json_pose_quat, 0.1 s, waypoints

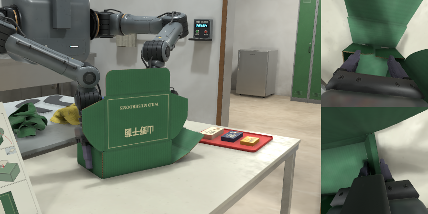R 507 -103 27, 26 -2 -97, -9 -100 0, 33. L 515 138 91, 0 0 -100, 99 -14 0, 80. Base. Camera 1585 -776 465, -74 65 -19, 65 76 3
{"right": {"position": [0.507, -0.103, 0.027], "rotation": [0.005, 0.991, -0.046, 0.129], "gripper": 0.033}, "left": {"position": [0.515, 0.138, 0.091], "rotation": [0.001, 0.756, 0.655, 0.001], "gripper": 0.080}, "base": [0.000, 0.000, 0.000]}

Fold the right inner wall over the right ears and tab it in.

{"right": {"position": [0.506, -0.113, 0.023], "rotation": [0.007, 0.991, -0.046, 0.129], "gripper": 0.020}, "left": {"position": [0.513, 0.138, 0.085], "rotation": [0.002, 0.756, 0.655, 0.000]}, "base": [0.000, 0.000, -0.001]}
